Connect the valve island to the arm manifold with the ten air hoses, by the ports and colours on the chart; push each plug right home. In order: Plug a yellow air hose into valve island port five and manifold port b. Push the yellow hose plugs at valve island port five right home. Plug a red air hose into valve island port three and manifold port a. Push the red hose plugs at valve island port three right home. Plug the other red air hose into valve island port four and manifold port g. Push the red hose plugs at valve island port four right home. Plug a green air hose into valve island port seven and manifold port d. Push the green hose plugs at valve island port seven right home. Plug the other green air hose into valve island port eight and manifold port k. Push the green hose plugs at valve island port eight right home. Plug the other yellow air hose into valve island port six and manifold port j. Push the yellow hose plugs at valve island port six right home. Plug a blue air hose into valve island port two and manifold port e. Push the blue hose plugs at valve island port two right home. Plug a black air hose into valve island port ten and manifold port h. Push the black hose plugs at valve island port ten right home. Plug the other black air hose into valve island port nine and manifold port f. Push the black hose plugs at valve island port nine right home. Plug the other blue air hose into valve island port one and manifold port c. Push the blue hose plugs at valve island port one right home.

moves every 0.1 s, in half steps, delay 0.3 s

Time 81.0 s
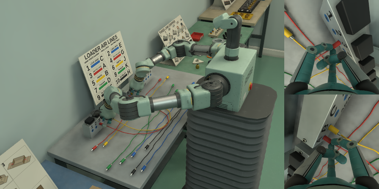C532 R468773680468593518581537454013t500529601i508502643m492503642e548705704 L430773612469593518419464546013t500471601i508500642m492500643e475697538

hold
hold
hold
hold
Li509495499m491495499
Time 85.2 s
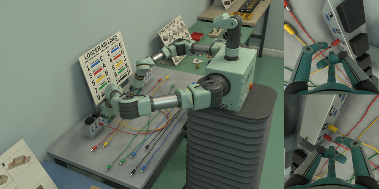C532 R471767681470593520578537449029t500529603i517509646m483509647e549701706 L431767610467593516416464540028t500471602i517490646m483491646e475693537

R571496609504578501500 L485494455500422503500
R573498610504578501500e538478536 L485496455499420504500
R573496610504578501500e533476532 L485496455499420504500
R573496610504578501500 L485496455499420504500
R573500610503578500500 L487500453497420503500
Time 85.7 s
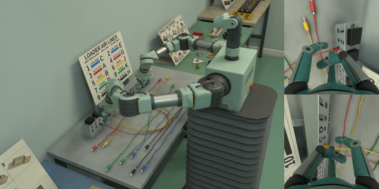C532 R482763696479593532550538422028t500529603i517509646m483509647e554698713 L429763603462593501407462503029t500471602i517490646m483491646e475691537

R574502609503578500500 L487502453497420503500
R571502609503578500500 L485502455497418503500
R571508606503576500500 L487508456497418503500
R567516601503574500500 L486514457497420503500
R561526590503566500500 L487526459496426502500
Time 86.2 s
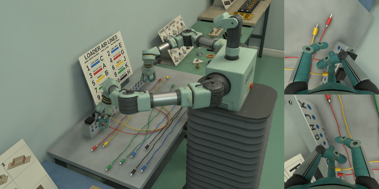C532 R497763719500592540501540408029t500529603i517509646m483509647e563695721 L426763593466592479422460452029t500471602i517490646m483491646e474691543

R552536578503556500500 L487536462496438502500
R540544558503540500500 L489542466497454500500
R528544541503526500500e498520496 L491544470499470502500
R518536525503516500500 L492534478499482502500
R511522514 L497524485
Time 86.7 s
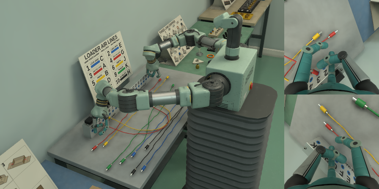C532 R508767736516591538465541416029t500529603i517509646m483509647e567697723 L423766585478591465451458424028t500471602i517490646m483491646e474694548

R506510505
L501504496500498500500
hold
hold
hold
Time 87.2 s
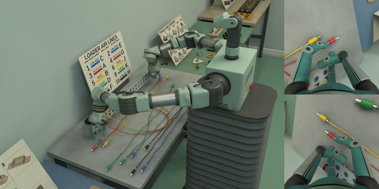C532 R511774741521591537455542422028t500529603i517509646m483509647e567700723 L422773581482590461462457418028t500471602i517490646m483491646e474699550

hold
hold
hold
hold
R503496497
hold
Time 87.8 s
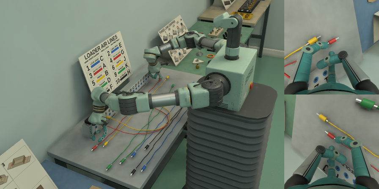C532 R511774741521591537455543422028t500529603i517509646m483509647e567700723 L421773581483591461462457418029t500471602i517490646m483491646e474699550

hold
R501498498
hold
hold
hold
R510506510498498499500 L500502490502510501500
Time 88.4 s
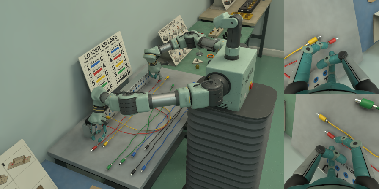C532 R511774741521591537455543422028t500529603i517509646m483509647e567700723 L421773581483591461462457418029t500471602i517490646m483491646e474699550

R516514521 L497506482502520501500
R520528524 L493510474502530501500
R518534519 L493514471500532500500
R511534512 L495522475500524500500
R508526506 L496532479
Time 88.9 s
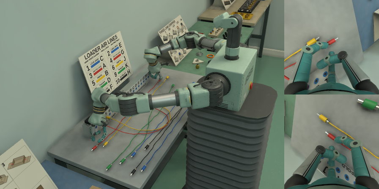C532 R513776743521591537456542421029t500529603i517509646m483509647e568701724 L421774579480591463456458421029t500471602i517490646m483491646e474699547

R503516503 L499534486
L499528492
L501516496
hold
hold
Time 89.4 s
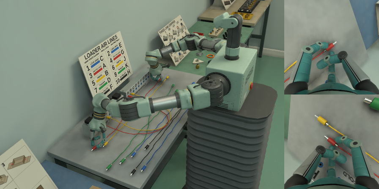C532 R514781745521591536456542421029t500529603i517509646m483509647e569705724 L419780576476591465448458426028t500471602i517490646m483491646e475702543

hold
hold
Li500500501
Lm506503501
Li499501500m513507493
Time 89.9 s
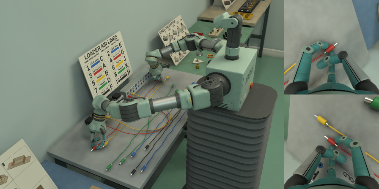C532 R514781745521591537456542421028t500529603i517509646m483509647e569705724 L419781575476591465448458426028t500471602i516490646m483491646e475703543

Li487507494m513507493
Li487507493m513507492
Lm513506491
Lm514503491
Lm514502492
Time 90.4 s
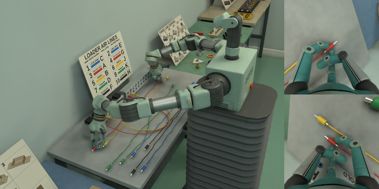C532 R514781745521591537456542421028t500529603i517509646m483509647e569705724 L419781576476591465448458426019t500471602i514494646m491498643e475703543

Lt500501498i489502495
L503496500t500501497m513500493
hold
hold
hold
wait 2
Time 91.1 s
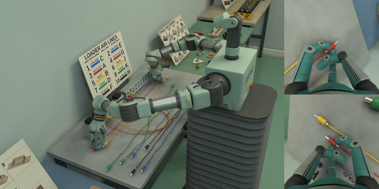C532 R514781745521591537456542421029t500529603i517509646m483509647e569705724 L419781576476591465448458426018t500472600i514496645m491500642e475703543

hold
Ri494497501m506497501
Ri487493493m513493493
Ri487493493m513492493
Ri487493493m513493493
Ri486496492m514495492
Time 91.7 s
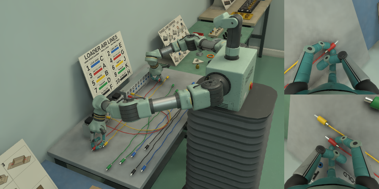C532 R514781745521591537456542421025t500529603i515508647m485508647e569705724 L419781576476591465448458426018t500473600i514496645m491500642e475703543

Ri484498492m515498492
hold
Ri485499492
Rt500499497
hold
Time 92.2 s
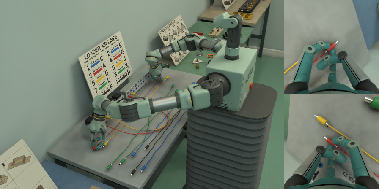C532 R514781745521591536456542421019t500529603i512503644m488503644e569705724 L419781576476591465448458426018t500472599i514495645m491500642e475703543

hold
hold
hold
hold
R505476497 L507476498
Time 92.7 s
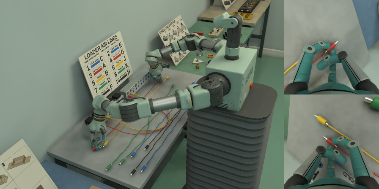C532 R514781745521591537456542421018t500528600i511503643m488503644e569705724 L419781576476591465448458426018t500473600i514495645m491500642e475703543

R512452489 L515450497
R531416474 L538414487
R559394455 L567390474
R598400436 L604396451
R633422422 L633420431500500500500e531440386
R657452411 L656450415e539458379
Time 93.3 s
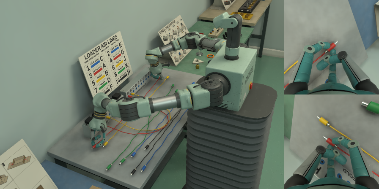C532 R515774743521591537456542421018t500527600i511503643m488503644e573698727 L422774575476591465448458426018t500472599i514495645m491500642e475697538

R669472405498500499500 L665472407
R672484405 L669486405
R673492404 L670492404
R673492404498500496500 L671492407
R670486404495500491500 L668486410499502494500
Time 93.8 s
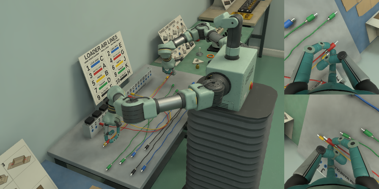C532 R540762728520591537456542421018t500528600i511503643m488503644e592690736 L446762562475590466448457426018t500473600i514495645m491500642e482688515

R647466413486500479500 L650466426498506480500
R609444429477494468500 L621444452496512466500
R536438459480472476500 L559438504498532470500
R465446489489446494500 L499444556503556487500e484464526
R410462512499424514500 L453462593506576505500
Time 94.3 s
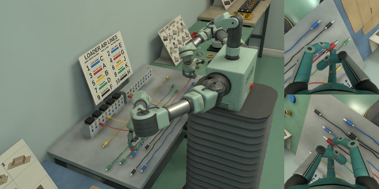C532 R568760712523591535457542420018t500527600i511503643m488503644e604691738 L474760546476591466447459426018t500472599i514495645m491500642e492689498

R382474525505414525500 L429474613509586518500
R370484531505414525500 L420484621511586519500
R365490533505416519500 L416490623509584515500
R363496533503418513500 L414496626507582508500
R361502534501420506500 L412502627505580504500
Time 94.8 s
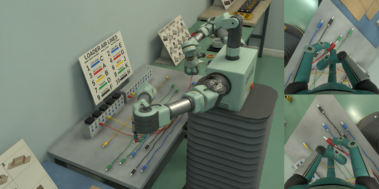C532 R561751710511592537491538408018t500528600i511503643m488503644e602683738 L474751557471593477420463453018t500473600i514495645m491500642e490683502

R360510533499422504500e469506493 L414510628503580500500e462502569
R361516532499422502500 L416518630503580500500e464506574
R363528526499424502500 L423528630501580498500
R367540521499424502500 L430540631501578498500
R372556515499426502500 L437554632501576498500
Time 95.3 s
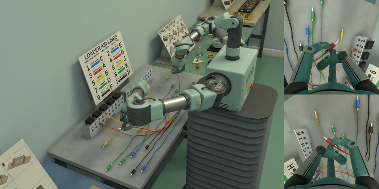C532 R534751716485592537536539416018t500527600i511503643m488503644e597683736 L458751581461592499408461498018t500472599i514495645m491500642e483683514

R379570513499428502500 L445570628501572498500
R393580511499438502500 L449580613503562500500
R409582511499452502500 L454582594503550500500
R429570515499468502500 L457570566503532500500
R446554516 L462554544502518501500
